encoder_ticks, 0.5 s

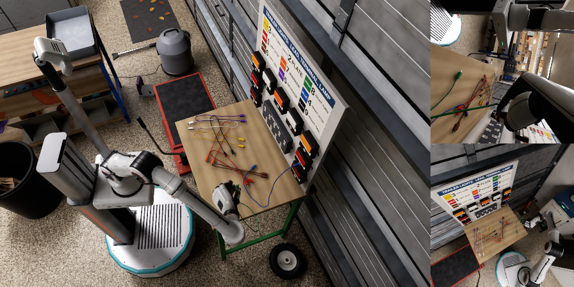R joints 35 40 79 -81 -136 26, 603 -123 227, 53 67 -52, -79 62 -1, 0, tips 20 54 176, 22 81 179, 9 65 89, -15 62 79, -31 60 72. Torso joints 578. Base. Camera 557 -707 1564, -2 53 -85, 100 -5 -5
2451,2506,2951,1123,505,2340,0,20,54,176,22,81,179,9,65,89,-15,62,79,-31,60,72,578,0,0,2048

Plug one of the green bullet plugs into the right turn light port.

2414,2408,2962,1156,658,2424,0,23,81,165,28,50,166,9,65,89,-15,62,79,-31,59,71,578,0,0,2048
